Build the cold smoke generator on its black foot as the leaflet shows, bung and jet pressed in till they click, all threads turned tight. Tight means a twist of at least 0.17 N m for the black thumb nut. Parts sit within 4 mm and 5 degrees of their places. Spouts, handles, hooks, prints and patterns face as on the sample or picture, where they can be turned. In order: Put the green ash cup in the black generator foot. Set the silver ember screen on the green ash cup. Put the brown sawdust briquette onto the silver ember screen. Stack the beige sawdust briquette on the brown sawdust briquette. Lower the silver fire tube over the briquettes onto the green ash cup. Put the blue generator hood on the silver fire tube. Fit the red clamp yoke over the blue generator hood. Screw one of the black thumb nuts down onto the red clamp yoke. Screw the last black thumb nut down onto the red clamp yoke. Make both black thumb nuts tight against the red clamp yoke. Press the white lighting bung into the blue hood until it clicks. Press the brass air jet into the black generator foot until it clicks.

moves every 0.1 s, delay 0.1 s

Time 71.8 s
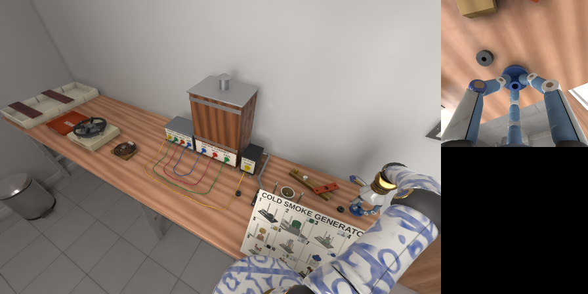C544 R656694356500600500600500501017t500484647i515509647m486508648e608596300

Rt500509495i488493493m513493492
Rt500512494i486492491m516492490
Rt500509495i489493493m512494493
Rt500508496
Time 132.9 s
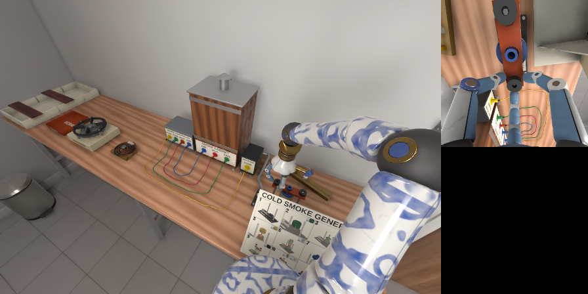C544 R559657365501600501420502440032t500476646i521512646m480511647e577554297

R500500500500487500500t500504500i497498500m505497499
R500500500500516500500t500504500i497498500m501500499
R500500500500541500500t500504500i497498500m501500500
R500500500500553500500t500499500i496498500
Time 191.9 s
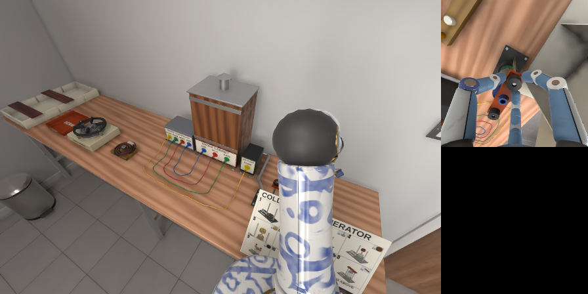C544 R581657353501600500450501413037t500473646i523511646m479514646e533549305

Rt500500501i500502501
hold
Ri500501500
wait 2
R500500500500483500500t500501500i499500500m500499501
R500500500500466500500
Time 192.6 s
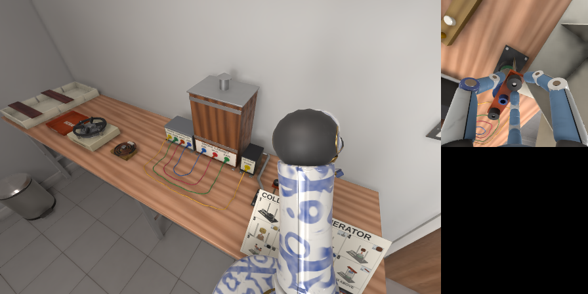C544 R581657353501600500453501412038t500473647i523513646m478514646e533549305

R500499500500460500500
R500499500501460500500
R500500500501460500500
R500500499500463500500
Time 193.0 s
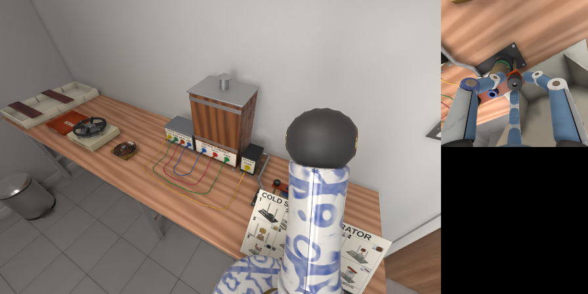C544 R581657353500600501510501400036t500474647i523513647m477513647e537547303

R500500500500477500500
R500499500500491500500
hold
R500500500t500504500i498499500m503498500
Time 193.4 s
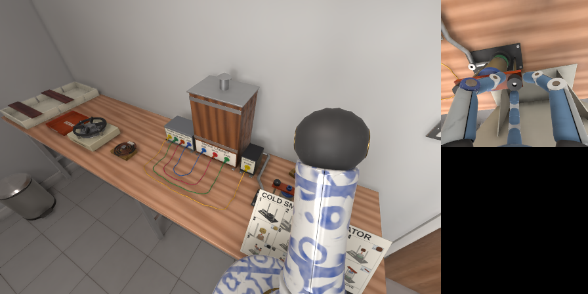C544 R581657353501600501538501408036t500474647i522513647m478513647e540546301

Rt500506500i496497500m505497500
Rm505497500
Rt500506500i496497500m505497500
Rt500506500i496498500m505497500
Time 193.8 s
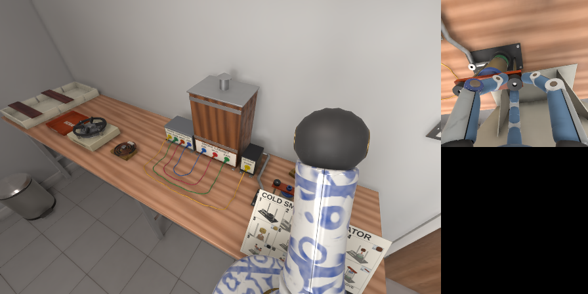C544 R581657353500600501538501407026t500479647i519511647m482510647e540546301

Rt500501499i498499500m501499499
Rt500511494i487493493m514492492
Rt500521488i475486484m526486483
R501499500500502500500t500528483i467481475m533481474
R501499500500507500500t500527484i468482476m532482475
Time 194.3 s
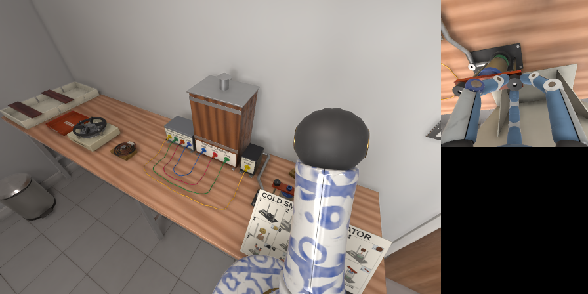C544 R581657353500600501538501407022t500481646i517510646m484509646e540546301

R501499500500514500500
R501498500500519500500t500526485m531483476
R501498500500521500500
R501499499500522500500
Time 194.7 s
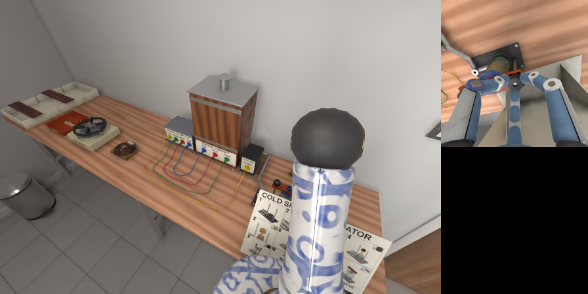C544 R581657353500600501521501402021t500482646i518508646m486510646e538547302

R501499499500522500500i466485476m529478476
R501498499500522500500
R502498499500522500500i464489476m525475477
R502498499500523499500i464491476m524474477
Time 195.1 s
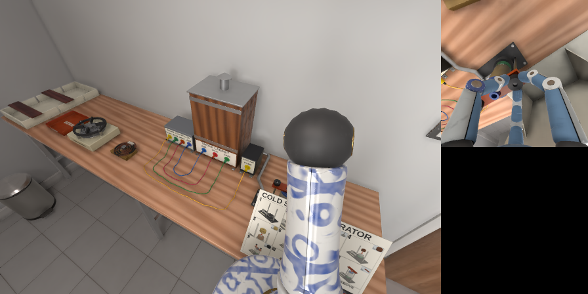C544 R581657353500600501489501401021t500482646i520504646m489513645e536548303

R502498499500523499500i463493476m523472477
R501498499499521500500
R501498499499518500500i462494476m522471477
R502498499500511500500
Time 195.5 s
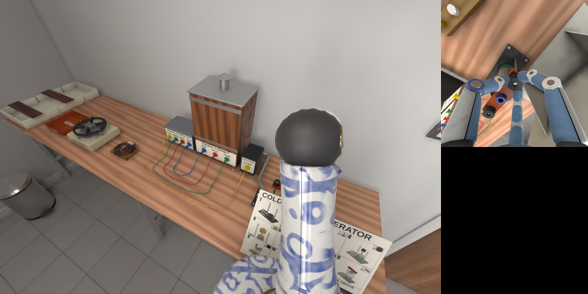C544 R581658353501600501459501409021t500482646i520503645m490514645e533549305

Rt501526485i463497477m522467476
Rt501526485i465499479
R499498500t501526485i465500479m522465475
Rt501520489i472497484m520472481
Rt500507497i491499496m508492496
Rt500499500i501500500m500501500
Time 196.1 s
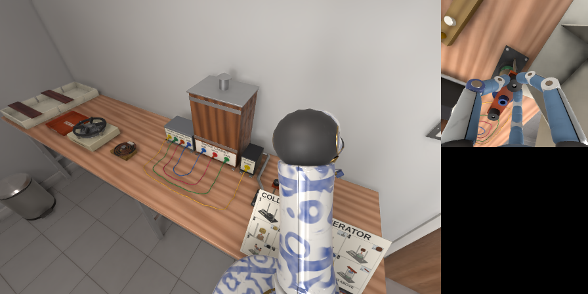C544 R581658353501600501451501413020t500483646i516503645m488515646e533549305

Rt500499500m499501500
Rt500499500i501501500m498500500
Rt500498500i500502500m497500500
Rt500495500i503505500m493501500
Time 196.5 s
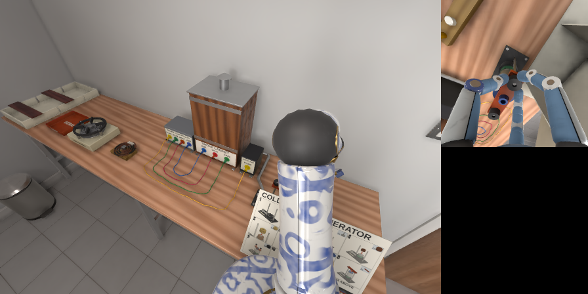C544 R581657353501600501450501413026t500480646i520503645m486517646e533549305

Rt500493499i505507500m492499500
Rt500495500i505509501m493498500
Ri502507501
Ri500504501m498498500
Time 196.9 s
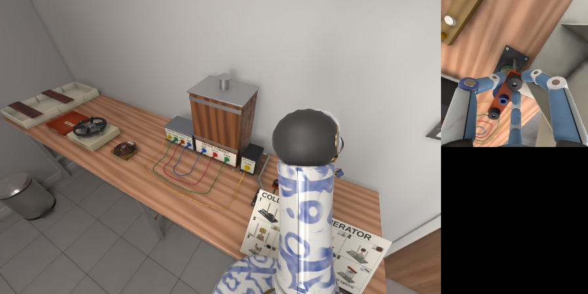C544 R581657353501600501450501413037t500473646i524510646m479515646e533549305

hold
Rm499499500
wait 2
R500500500500484500500t500502499i497499499m502498499
R500500500500467500500t500505499i493497498m506496498
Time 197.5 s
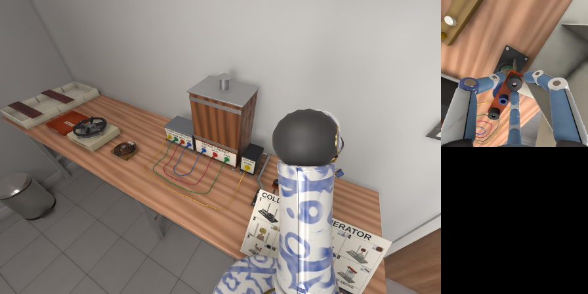C544 R581657353501600501453501412038t500473646i524513647m477514646e533549305

R500500499500460500500t500501500i498499500m502499500
R500500499500459500500t500504499i494497498m505497498
R500500500500459500500t500498501i503502501m497502501
R500499500500463500500
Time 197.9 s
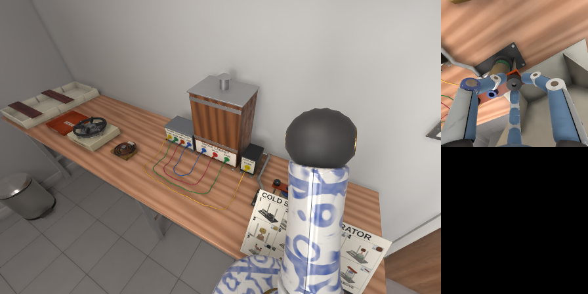C544 R581657353501600501510501400029t500477646i519511645m481511645e537547303

R500500500500477500500t500497501
R500500500m498501501
hold
Rt500503500i498499500m501499500
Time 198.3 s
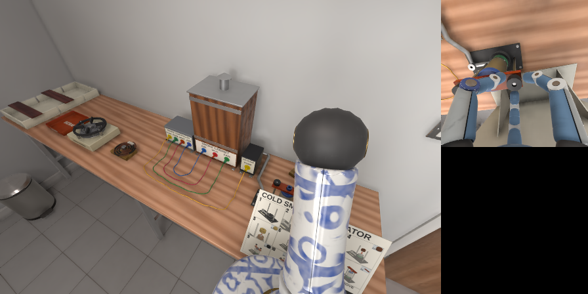C544 R581657353501600501537500407036t500474647i522513646m478513646e539546301

R500499500t500505500i496498500m504498500
hold
Rt500505500i496498500m504498500
Rt500505500i496498500m504497500
Rt500503500i496498500m504497500
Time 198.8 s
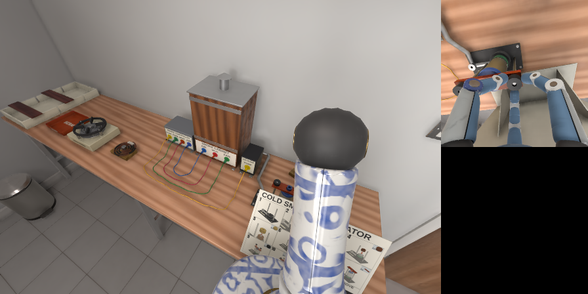C544 R581657353501600501537500407026t500479647i518511646m482511646e539546301

Rt500499500i501500500m504497500
Rt500507497i493495497m507496497
Rt500518491i480488488m519489488
Rt500526486i471483480m527484480
Rt500520489i476487485m522487485
R500499500500506500500t500520490i476486485m522487485
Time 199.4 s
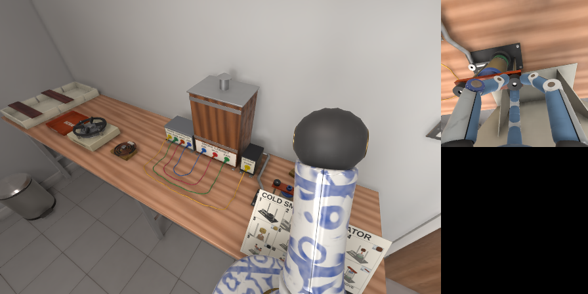C544 R581657353501600501537500407021t500482646i516509646m485509646e539546301

R500499500500514500500t500520489i476486484
R500499500500519500500t500521489i475486484m523485484
R501499500500521500500t500523487i471485480m525482481
R501499500500522500500t500526485i467486477m526480478
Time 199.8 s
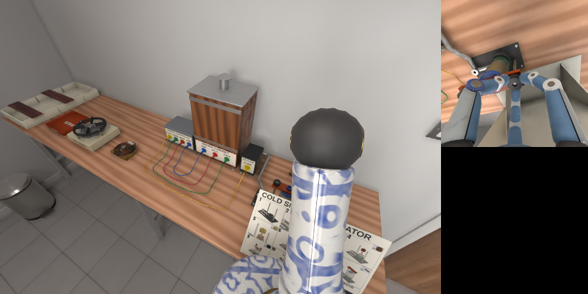C544 R581657353500600501517501401021t500482646i518507646m487512646e538547302

R501499500500522500500i465487476m526478478
R501499499500522500500t500526484m524476478
R500499499500522500500i465491477m524473477
R500499499500523500500
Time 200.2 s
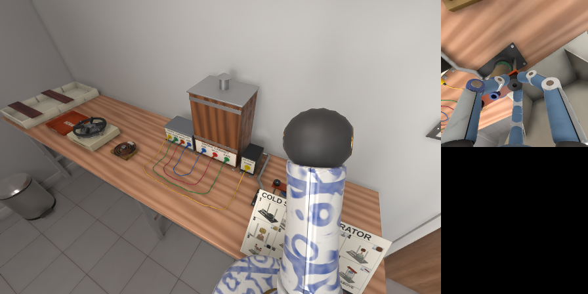C544 R581657353501600501485501401021t500482646i518502645m489515645e535548304

R500499499500522500500i464495478m521470477
R500499499499520500500t501525485i464497478m520467477
R499499499499517500500t501526485i464500479m519465477
R497499501500510500500t501526485i467501480m519463476
